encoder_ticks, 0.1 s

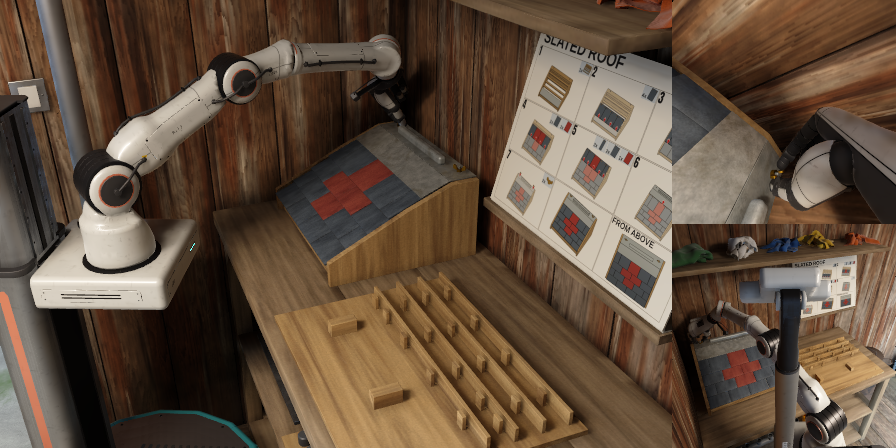R joints -38 56 42 26 61 -121, 669 628 233, 42 24 -87, -43 90 5, 4, tips 20 48 177, 23 84 178, 9 62 106, -14 57 94, -30 55 85. Torso joints 575. Base. Camera 689 -1356 928, -9 88 -46, 100 8 -4
1614,2691,2524,2341,2744,676,4,20,48,177,23,84,178,9,62,106,-14,57,94,-30,55,85,575,0,0,2048

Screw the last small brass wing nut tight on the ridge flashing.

1600,2683,2526,2292,2705,817,4,21,49,177,22,85,178,9,62,106,-14,57,93,-30,55,84,575,0,0,2048
